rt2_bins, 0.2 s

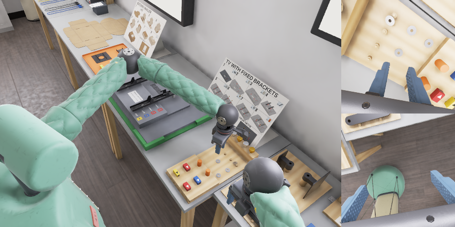R 519 -296 288, 0 0 -100, 0 -100 0, 110. L 744 37 94, 0 0 -100, -94 -35 0, 31. Camera 161 -462 1019, 39 61 -69, 84 -54 0

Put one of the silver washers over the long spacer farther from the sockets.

0 128 129 128 128 128 128 0 128 125 99 128 128 128 184
